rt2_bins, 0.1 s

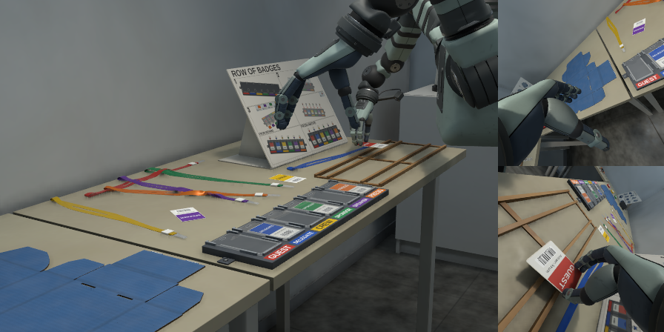R 300 -511 47, 0 1 -100, 39 92 1, 39, tips 12 13 105, 20 63 105, 6 66 105, -8 36 47. L 327 455 272, 0 0 -100, -100 0 0, 81, tips 13 10 103, 18 -89 104, 3 -90 105, -11 -90 102. Base. Camera 236 1338 427, 21 -95 -24, -98 -21 -2

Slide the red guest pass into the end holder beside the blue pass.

0 134 145 131 128 128 128 178 128 128 128 128 128 128 128 128 128 128 128 128 128 128 128 128 128 128 0 128 128 128 128 128 128 128 128 128 128 128 128 128 128 128
